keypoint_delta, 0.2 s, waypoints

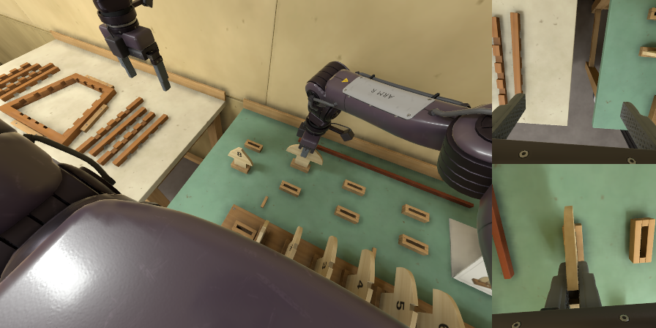R 205 550 396, 1 100 0, -46 0 -89, 9. L -259 315 466, 0 100 0, 88 0 -47, 110. Base. Head 28 57. Camera 646, 0 85 53, 100 0 0

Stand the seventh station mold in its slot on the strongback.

R510473492494500493503499508 L500500500 B500500500
